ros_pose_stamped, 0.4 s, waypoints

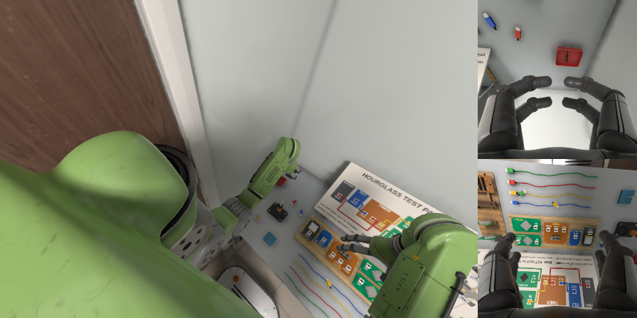R 417 -190 234, 0 0 -100, 0 100 0, 126, tips 18 -74 147, 18 74 147, -18 74 147, -18 -74 147. L 614 195 150, 35 0 -94, 2 100 0, 16, tips 19 16 131, 18 -16 130, -18 -15 131, -18 16 131. Base. Camera 91 51 830, 48 43 -77, 66 -75 0
right_pose: {position: {x: 0.4166, y: -0.1896, z: 0.2344}, orientation: {x: 0.000, y: -1.000, z: 0.000, w: 0.001}}
right_gripper: {position: 0.1261}
right_thumb: {thumb_x: 0.0184, thumb_y: -0.0739, thumb_z: 0.1467}
right_index: {index_x: 0.0184, index_y: 0.0737, index_z: 0.1467}
right_middle: {middle_x: -0.0184, middle_y: 0.0737, middle_z: 0.1467}
right_ring: {ring_x: -0.0184, ring_y: -0.0737, ring_z: 0.1467}
left_pose: {position: {x: 0.6140, y: 0.1947, z: 0.1502}, orientation: {x: 0.009, y: 0.984, z: 0.000, w: 0.179}}
left_gripper: {position: 0.0159}
left_thumb: {thumb_x: 0.0185, thumb_y: 0.0163, thumb_z: 0.1305}
left_index: {index_x: 0.0184, index_y: -0.0156, index_z: 0.1302}
left_middle: {middle_x: -0.0184, middle_y: -0.0155, middle_z: 0.1307}
left_ring: {ring_x: -0.0184, ring_y: 0.0156, ring_z: 0.1307}
base: {forward: 0.0000, left: 0.0000, turn_left: 0.000}

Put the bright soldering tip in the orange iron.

right_pose: {position: {x: 0.4167, y: -0.1897, z: 0.2344}, orientation: {x: 0.000, y: -1.000, z: 0.001, w: 0.001}}
right_thumb: {thumb_x: 0.0184, thumb_y: -0.0738, thumb_z: 0.1467}
right_index: {index_x: 0.0184, index_y: 0.0736, index_z: 0.1467}
right_middle: {middle_x: -0.0184, middle_y: 0.0736, middle_z: 0.1467}
right_ring: {ring_x: -0.0184, ring_y: -0.0736, ring_z: 0.1467}
left_pose: {position: {x: 0.5194, y: 0.1459, z: 0.1833}, orientation: {x: 0.052, y: 0.996, z: -0.005, w: 0.070}}
left_gripper: {position: 0.0158}
left_thumb: {thumb_x: 0.0185, thumb_y: 0.0162, thumb_z: 0.1305}
left_index: {index_x: 0.0184, index_y: -0.0164, index_z: 0.1310}
left_middle: {middle_x: -0.0184, middle_y: -0.0158, middle_z: 0.1309}
left_ring: {ring_x: -0.0184, ring_y: 0.0159, ring_z: 0.1308}
